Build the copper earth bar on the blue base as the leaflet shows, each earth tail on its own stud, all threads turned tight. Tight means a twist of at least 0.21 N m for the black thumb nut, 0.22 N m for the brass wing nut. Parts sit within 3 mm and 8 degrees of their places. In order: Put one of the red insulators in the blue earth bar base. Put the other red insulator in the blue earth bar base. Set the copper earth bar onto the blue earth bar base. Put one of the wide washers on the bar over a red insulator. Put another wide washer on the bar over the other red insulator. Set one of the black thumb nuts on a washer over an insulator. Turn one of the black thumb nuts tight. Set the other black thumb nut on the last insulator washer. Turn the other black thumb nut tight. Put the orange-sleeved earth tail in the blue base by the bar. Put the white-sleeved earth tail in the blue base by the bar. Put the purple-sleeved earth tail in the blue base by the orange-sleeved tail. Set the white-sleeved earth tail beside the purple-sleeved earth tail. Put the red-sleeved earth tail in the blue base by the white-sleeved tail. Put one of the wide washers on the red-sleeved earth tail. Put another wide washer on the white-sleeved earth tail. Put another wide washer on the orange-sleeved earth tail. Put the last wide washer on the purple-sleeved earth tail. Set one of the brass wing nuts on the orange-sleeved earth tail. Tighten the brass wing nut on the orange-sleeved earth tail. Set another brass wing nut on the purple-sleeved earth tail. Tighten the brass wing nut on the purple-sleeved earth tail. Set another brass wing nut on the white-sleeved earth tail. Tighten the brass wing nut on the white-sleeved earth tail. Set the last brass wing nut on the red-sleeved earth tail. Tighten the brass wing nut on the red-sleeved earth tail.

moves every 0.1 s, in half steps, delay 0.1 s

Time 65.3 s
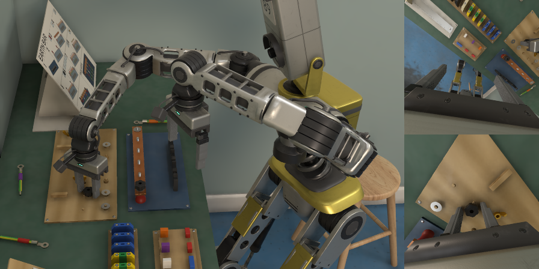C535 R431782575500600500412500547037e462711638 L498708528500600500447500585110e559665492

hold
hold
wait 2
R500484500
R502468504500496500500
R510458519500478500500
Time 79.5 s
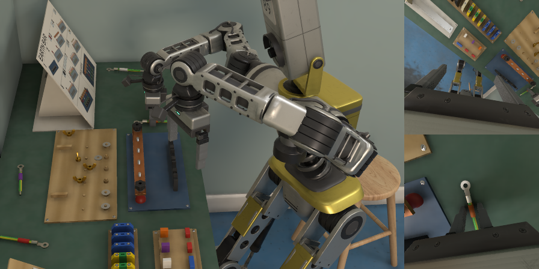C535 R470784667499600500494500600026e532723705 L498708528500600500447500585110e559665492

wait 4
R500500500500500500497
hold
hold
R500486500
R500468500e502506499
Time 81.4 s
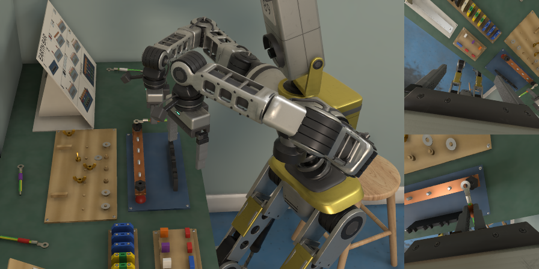C535 R473763633499600501489499599011e502715698 L498708528500600500447500585110e559665492

R504524469
R502522490
R499512498
R498504501
hold
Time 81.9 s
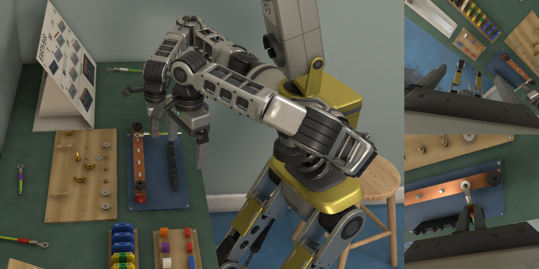C535 R474768627499600500489499599011e498714695 L498708528500600500447500585110e559665492

hold
hold
R503504501500498500500
R503506501
R501510502
R500510500
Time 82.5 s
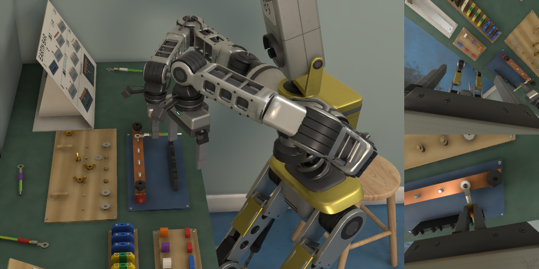C535 R474769628499600500489500599011e498714696 L498708528500600500447500585110e559665492

R500512500
R500512500
R500512500
R500510500
R500506500
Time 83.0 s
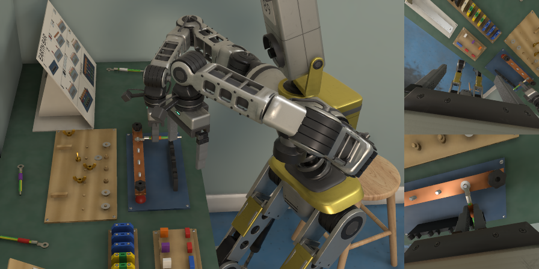C535 R474772628499600500489500599011e498714696 L498708528500600500447500585110e559665492

hold
hold
R500502500501500502515
hold
hold
hold
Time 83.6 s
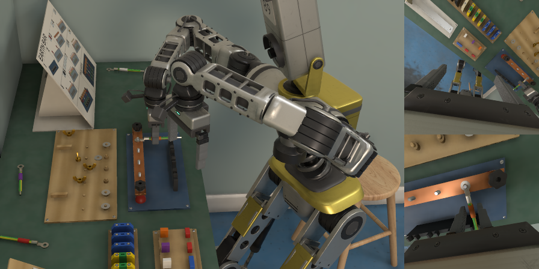C535 R474773628498600501489499599026e498714695 L498708528500600500447500585110e559665492

hold
hold
R500486500
R500472504500500500540
R494464526500502500540
R484464554498502501540
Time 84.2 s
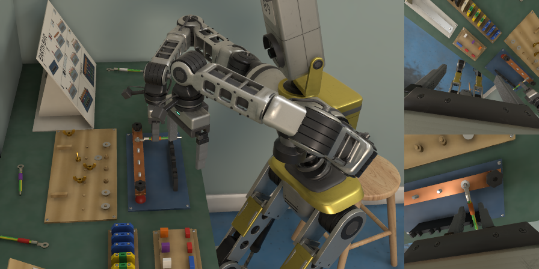C535 R474769629498600501489499599046e499714696 L498708528500600500447500585110e559665492

R475472584499504503524e577528534
R468482606500506504500e587534531
R465490616502506504500e584530525
R465496621502506504500e572524516
R463498622502506504500e560518511
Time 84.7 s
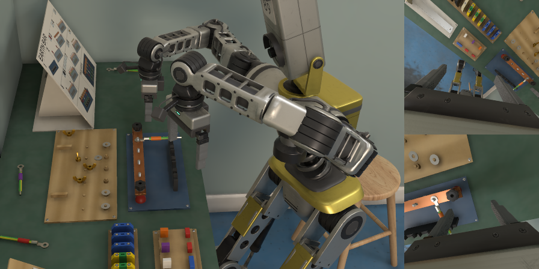C535 R467763654496600500493500600085e518720703 L498708528500600500447500585110e559665492

R462500625502506504500e547510507
R461502623500506504500e533508503
R461506623500506504500e519504501
R461508623503504505500e507500501
R461508623503504505500e496498500
